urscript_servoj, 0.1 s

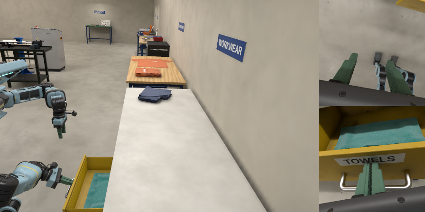R joints 101 14 -116 104 3 -79 111, 530 -3 736, 84 12 -53, 15 -99 1, 3. L joints 111 61 -81 126 87 -94 64, 414 269 881, 0 1 -100, 0 -100 -1, 54. Torso joints 367. Base. Camera 874 -981 1614, 10 91 -39, 99 -9 5
servoj([1.7663, 0.2415, -2.0287, 1.8159, 0.0530, -1.3869, 1.9304]) # right
rq_move(248) # right
servoj([1.9326, 1.0726, -1.4156, 2.1993, 1.5156, -1.6389, 1.1164]) # left
rq_move(130) # left
set_torso([0.367])
set_base([0.000, 0.000, 0.0000])

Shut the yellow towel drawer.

servoj([1.7795, 0.2379, -2.0158, 1.7195, 0.0743, -1.2909, 1.9104]) # right
rq_move(240) # right
servoj([1.9295, 1.0709, -1.4178, 2.1950, 1.5135, -1.6367, 1.1139]) # left
set_torso([0.368])
